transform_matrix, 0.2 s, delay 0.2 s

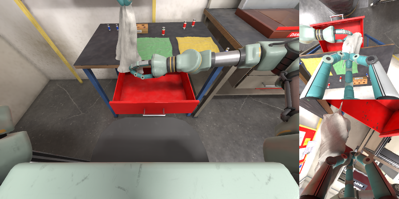R 470 57 890, 16 96 -24, -99 17 0, 1, tips 0 -6 148, 8 6 149, -7 6 148. L 490 51 1111, 0 0 -100, -38 93 0, 1, tips 0 8 144, 8 -2 143, -8 -5 144. Base. Head 0 55. Camera 98 -18 1189, 57 1 -82, 0 -100 -1
right matrix: -0.043 -0.985 0.165 0.470 -0.239 0.171 0.956 0.057 -0.970 0.002 -0.243 0.890; gripper: 0.001; thumb: 0.000 -0.006 0.148; index: 0.008 0.006 0.149; middle: -0.007 0.006 0.148
left matrix: -0.926 -0.379 -0.003 0.490 -0.379 0.926 0.001 0.051 0.002 0.002 -1.000 1.111; gripper: 0.001; thumb: 0.000 0.008 0.144; index: 0.008 -0.002 0.143; middle: -0.008 -0.005 0.144
base: 0.000 0.000 0.000
head: -0.002 0.961

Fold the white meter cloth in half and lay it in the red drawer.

right matrix: -0.050 -0.987 0.154 0.468 -0.303 0.162 0.939 0.043 -0.952 0.000 -0.307 0.890; gripper: 0.017; thumb: 0.000 0.014 0.137; index: -0.015 -0.009 0.132; middle: 0.015 -0.009 0.132
left matrix: -0.911 -0.411 -0.004 0.487 -0.411 0.911 0.003 0.056 0.002 0.004 -1.000 1.108; gripper: 0.000; thumb: 0.000 -0.002 0.138; index: -0.005 0.004 0.135; middle: 0.006 0.004 0.134
